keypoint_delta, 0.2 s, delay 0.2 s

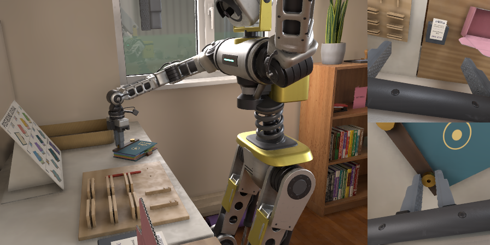R -300 455 1297, 0 100 0, 67 0 -74, 20. L -65 -23 648, 0 100 0, 26 0 -97, 110. Base. Camera 504, -1 27 96, 100 4 0

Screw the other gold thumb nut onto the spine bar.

R499500499479500485523500516 L500500500 B500500500
